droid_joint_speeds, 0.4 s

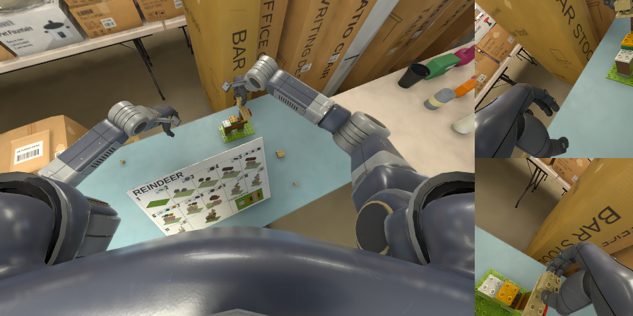R joints 18 60 -75 73 39 -62 33, 602 -14 960, -1 1 -100, 94 35 0, 25, tips 15 25 124, 24 66 125, 6 66 125, -10 42 56, -22 41 51. L joints 76 58 -101 109 35 -59 38, 474 251 944, 0 -1 -100, -100 7 0, 44, tips 15 -17 124, 23 -76 126, 6 -76 125, -10 -41 66, -22 -39 60. Torso joints 670. Base. Head 0 66. Camera 94 1 1508, 40 0 -91, 0 -100 0

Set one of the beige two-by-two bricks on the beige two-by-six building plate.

[0.04, -0.04, -0.01, 0.03, -0.07, 0.07, 0.02, 0.89, 0.000, 0.000, 0.000, 0.000, 0.000, 0.000, 0.000, 0.000, 0.000, 0.000, 0.000, 0.000, 0.000, 0.000, 0.000, 0.00, 0.00, 0.00, 0.00, 0.00, 0.00, 0.00, 0.54, 0.000, 0.000, 0.000, 0.000, 0.000, 0.000, 0.000, 0.000, 0.000, 0.000, 0.000, 0.000, 0.000, 0.000, 0.000, 0.000, 0.000, 0.000, 0.000, 0.00, 0.00]
